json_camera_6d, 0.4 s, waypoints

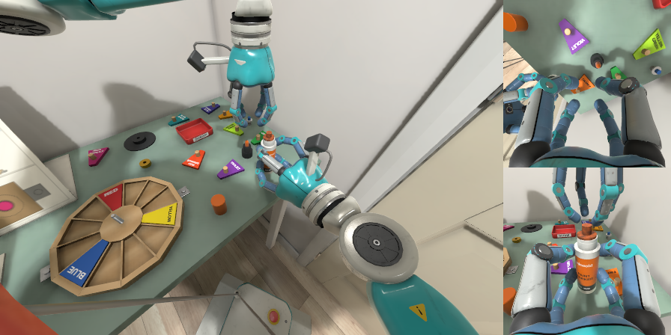R 35 -27 336, -49 -57 66, 67 24 71, 37, tips 0 -25 122, 25 0 122, 0 25 122, -26 0 122. L -1 -107 353, 0 66 75, -79 -46 41, 34, tips 0 24 123, 23 0 123, 0 -24 123, -23 0 123. Base. Head 23 49. Camera 1109, 0 -66 -75
{"right": {"position": [0.035, -0.027, 0.336], "rotation": [0.564, -0.784, -0.260, 0.665, 0.244, 0.706], "gripper": 0.037, "thumb": [0.000, -0.025, 0.122], "index": [0.025, 0.000, 0.122], "middle": [0.000, 0.025, 0.122], "ring": [-0.026, 0.000, 0.122]}, "left": {"position": [-0.001, -0.107, 0.353], "rotation": [-0.615, 0.595, -0.518, -0.789, -0.460, 0.408], "gripper": 0.034, "thumb": [0.000, 0.024, 0.123], "index": [0.023, 0.000, 0.123], "middle": [0.000, -0.024, 0.123], "ring": [-0.023, 0.000, 0.123]}, "base": [0.000, 0.000, 0.000], "head": [0.400, 0.850]}

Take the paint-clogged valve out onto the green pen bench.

{"right": {"position": [0.035, -0.027, 0.336], "rotation": [0.564, -0.784, -0.260, 0.665, 0.244, 0.706], "gripper": 0.022, "thumb": [0.000, -0.005, 0.112], "index": [-0.007, 0.004, 0.103], "middle": [0.003, -0.008, 0.102], "ring": [0.005, 0.004, 0.104]}, "left": {"position": [0.030, -0.080, 0.287], "rotation": [-0.675, 0.561, -0.479, -0.737, -0.499, 0.456], "gripper": 0.034, "thumb": [0.000, 0.024, 0.123], "index": [0.024, 0.000, 0.123], "middle": [0.000, -0.023, 0.123], "ring": [-0.024, 0.000, 0.123]}, "base": [0.000, 0.000, 0.000], "head": [0.400, 0.850]}
